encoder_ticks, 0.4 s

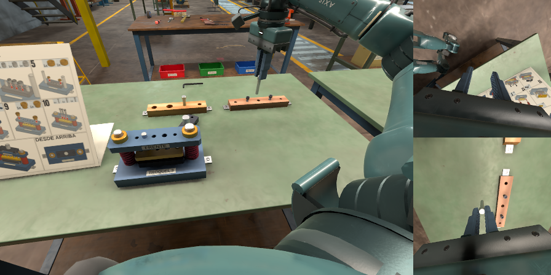R joints 119 69 -100 87 -81 108 -60, 440 -441 169, -1 -1 -100, 98 -19 0, 12. L joints 137 65 -107 99 113 -113 -35, 389 360 239, 0 0 -100, 94 34 0, 40. Torso joints 297. Base. Head -32 43. Camera 100 -44 380, 62 -39 -68, -53 -85 0
3400,2833,915,3039,1125,3282,1360,12,3602,2792,833,3172,3337,765,1654,40,297,0,0,2048,1684,2537

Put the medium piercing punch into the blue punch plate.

3418,2739,939,3182,1228,3259,1668,6,3601,2792,833,3173,3336,766,1654,40,298,0,0,2048,1684,2537
